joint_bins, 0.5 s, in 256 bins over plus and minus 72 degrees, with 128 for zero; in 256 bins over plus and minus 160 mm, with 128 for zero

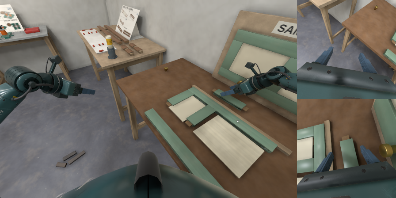R joints 77 60 -92 59 -59 48 -50, 611 -437 54, 49 36 -79, 57 -82 -2, 84. L joints 26 55 -17 114 -120 69 7, 525 285 141, 64 -30 -71, -43 -90 0, 81. Torso joints 357. Base. Head 0 45. Camera 111 0 488, 71 0 -70, 0 -100 0

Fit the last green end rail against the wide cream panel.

123 123 130 121 130 126 121 149 128 128 128 128 128 128 128 187 128 128 128 128 128 128
